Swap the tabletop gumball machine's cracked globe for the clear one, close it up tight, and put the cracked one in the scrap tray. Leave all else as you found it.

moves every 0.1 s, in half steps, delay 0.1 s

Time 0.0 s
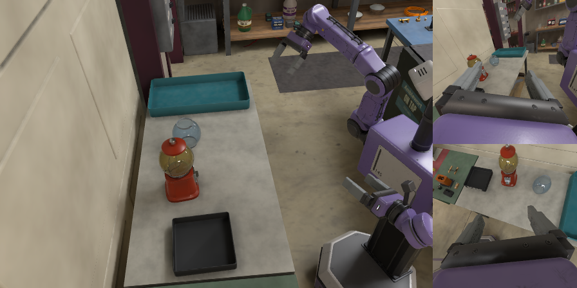C543 R547687550440573467448497586094e628679507 L588707422452507587582538542094e692723350

hold
R500496500 L500496500
R500486500e500488500 L500486500e500488500
R500474500e500472500 L500472500e500472500
R500458500e500458500 L500458500e500458500
R501446501e500452503 L501448501e500450500
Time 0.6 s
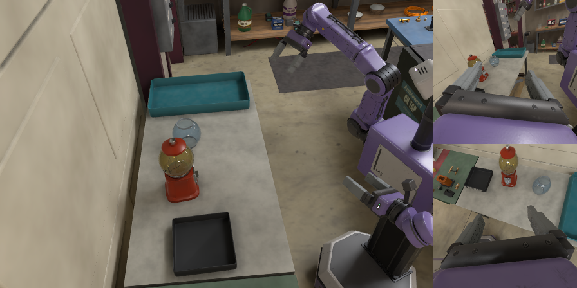C543 R547685550440573467448497586094e628677507 L587705422452507587582538542094e692720350

R501440501e501450504 L501442501e499448501
R500444500e501450504 L500444500e500448500
R500450500e501450501 L500450500e500450500
R500452500e500450500 L500452500e500450500
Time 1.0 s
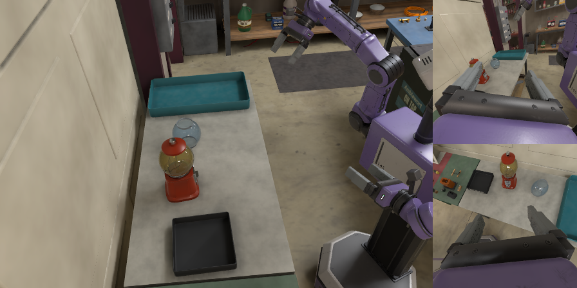C543 R547675550440573467448497586094e628668508 L588695422452507587582538542094e692711350

R500452500e500450500 L500452500e500450500
R500450500e500450500 L500450500e500450500
R500448500e500450500 L500448500e500450500
R500448500e500450500 L500448500e500450500
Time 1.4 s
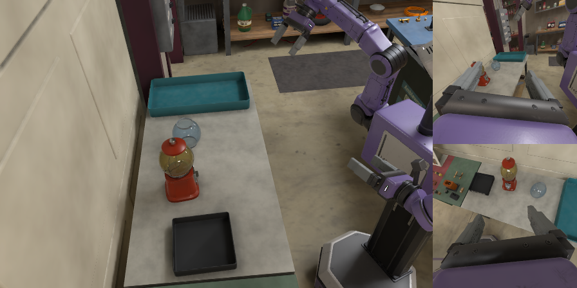C543 R547666550441573467448497586094e628659508 L588686422452507587582538542094e692702350

R500452500e499450499 L500452500e500452500
R500452500e500450500 L500450500e500450500
R500452500e500450500 L500450500e500450500
R500450500e500450500 L500450500e500450500
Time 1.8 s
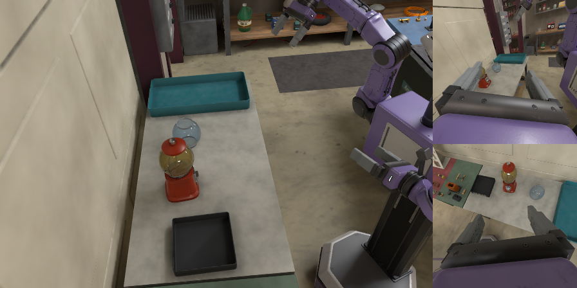C543 R547657550441573467448497586094e628650508 L588677422452507587582538542094e692693350

R501456501e499452496 L500458500e501454499
R501468501e499456493 L500468500e501460499
R500482500e499472493 L500482500
hold
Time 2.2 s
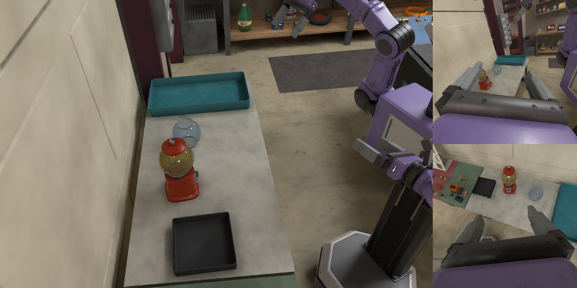C543 R547649550440573467448497586094e628641508 L588669422452507587582538542094e692684350

hold
hold
hold
hold
B502500500
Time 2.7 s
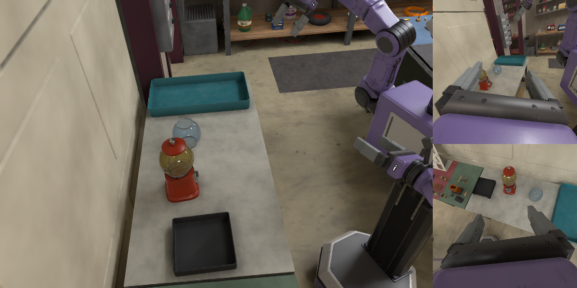C543 R547648550440573467448497586094e628640507 L587668422452507587582538542094e692683350

B510500498
B523500494
B537500490
B549499487
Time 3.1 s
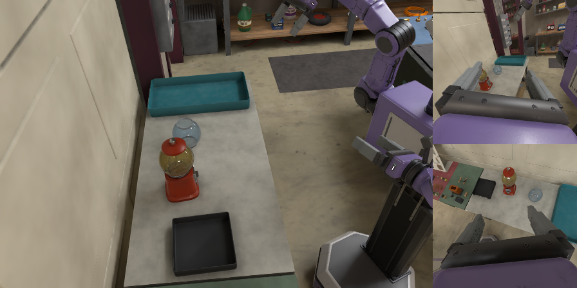C543 R546648550440573467449497586094e624640506 L585667422452507588582539542094e688683348

B557499485
B563499485
B565499485
B564499484
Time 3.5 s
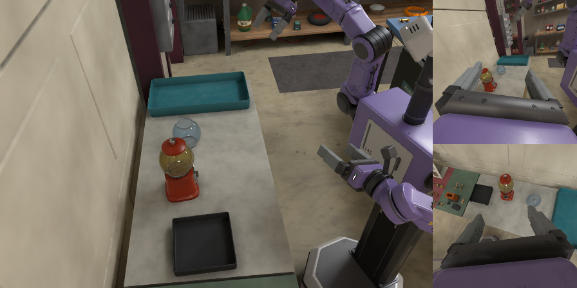C543 R526648545439573469452497588094e605640499 L560668416456507589584538539094e662683338

B560499485
B553499488
B542500490
B529500494
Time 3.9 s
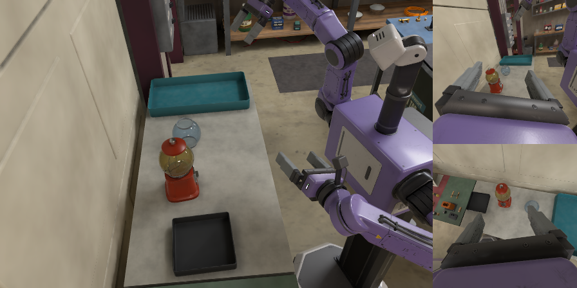C543 R505648541438573472456497590094e582640492 L534668411460507591586538535094e632683329

B515500496
hold
hold
hold
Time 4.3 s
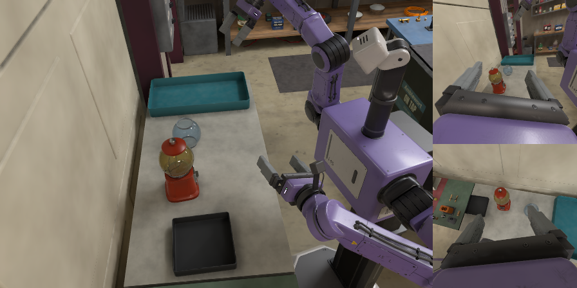C543 R498648540438573473458497590094e575640489 L525668409461507592586538534094e623683326

hold
hold
hold
hold
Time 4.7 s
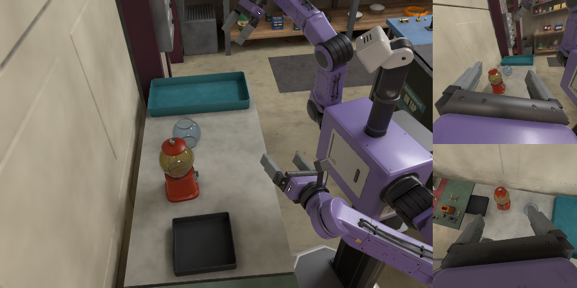C543 R500648541437573473458497591094e576640490 L527668410461507592586538534094e623683326

hold
hold
hold
hold
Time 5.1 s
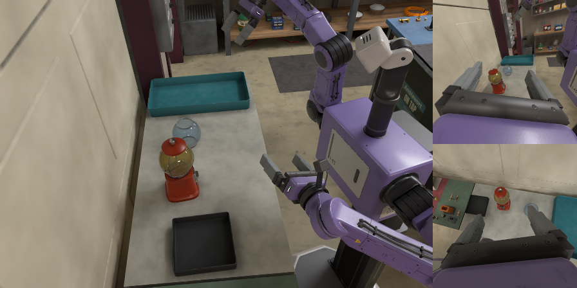C543 R500648541437573473458497591094e575640490 L527668410461507592586538534094e623683326

hold
hold
R494502500
R484506499497502500500
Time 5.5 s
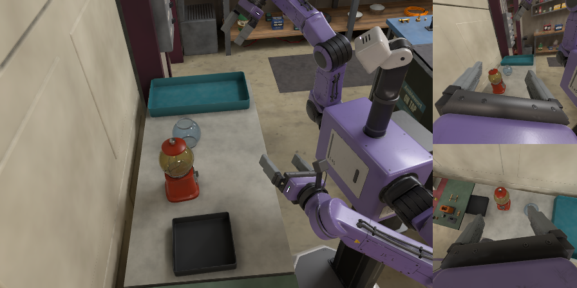C543 R499648540437573473458497590094e575640490 L526668409461507592586538534094e623683326

R467512496492504500500e492498506
R452516492489508500500e490498510
R439522491487510502500e487498513
R428528488486512500500e483500514
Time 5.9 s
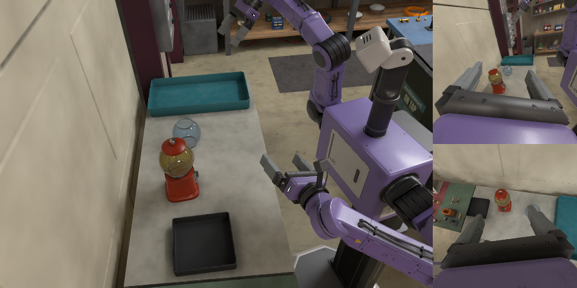C543 R495650540437572472460501591094e574639491 L527668409461507592586538534094e623683326

R418534484483512500500e479498516
R408540480480516500500e476498519
R399548477477518500500e473500519
R391558472476520502500e471502522
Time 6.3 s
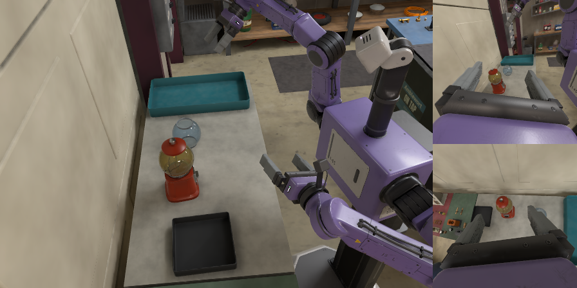C543 R480656537435569469467510594094e570639494 L527668409461507592586538534094e623683326

R385564466473522502500e466504523
R384570459473526502500e466504526
R385574455472528500500e465504527
R386580448470528502500e465506527
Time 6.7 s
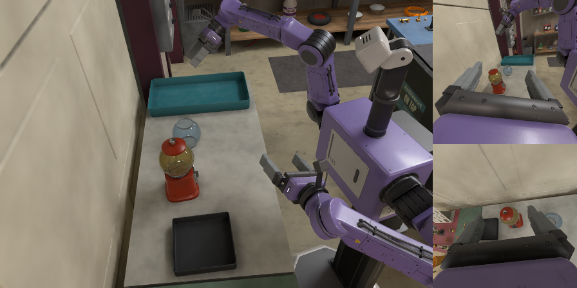C543 R460667531430564468480525595094e564640498 L527668409461507592586538534094e623683326

R390582440470530502500e462508530
R395584433469532503500e462510530
R403580428467534502500e464510532
R414576422466536503500e462512533
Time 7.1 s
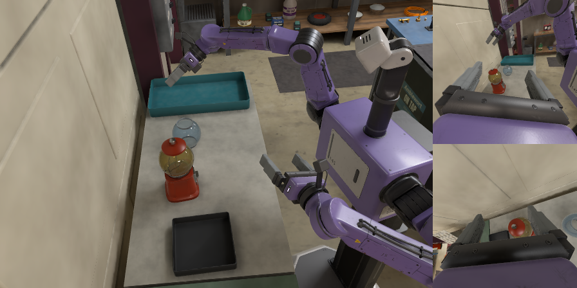C543 R440682521424558470496543590094e557641503 L527668410461507592586538534094e623683326

R424570417465538505500e464514534
R435562414463540506500e465516536
R447550414460540506500e465518536
R459538416460542506500e466518537
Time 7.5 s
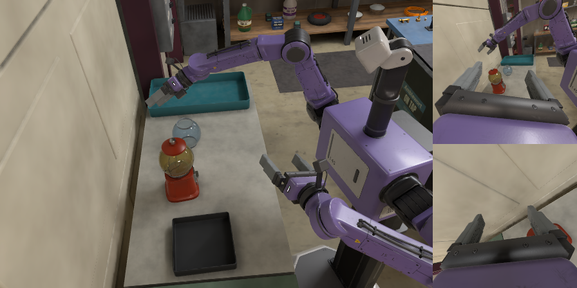C543 R425695507417550476515561578094e550644509 L527668409461507592586538534094e623683326

R469524423459544508500e468520539
R479508438456548508500e469520537
R488496463455556506500e473520530
R497496494456564502500e476518521
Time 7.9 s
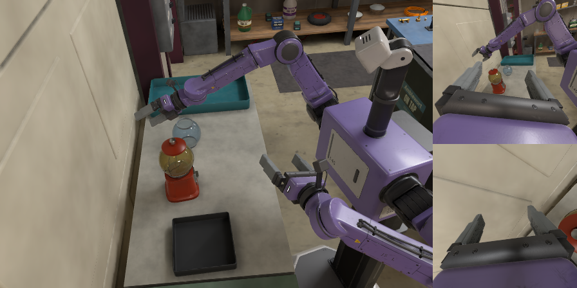C543 R418700493410542488530579553094e544647515 L526668409461507592586538534094e623683326

R506502520456570496500e476518513
R510510535460574492500e472520506
R510512541464572485500e465526505
R509516542470568479500e456534505
